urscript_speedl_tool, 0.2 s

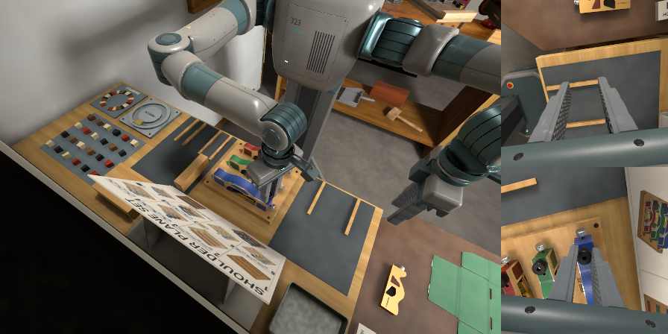R 69 549 300, 0 100 0, -80 0 -59, 19. L 363 480 223, 0 100 0, -53 0 -85, 40. Base. Camera 649, 3 81 58, 100 -3 0

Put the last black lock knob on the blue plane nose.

speedl(in_tool([-0.002, 0.001, 0.021, 0.00, 0.00, -0.05]), a=5) # right
rq_move(255) # right
speedl(in_tool([0.000, 0.000, 0.000, 0.00, 0.00, 0.00]), a=5) # left
rq_move(176) # left
set_base([0.000, 0.000, 0.00])
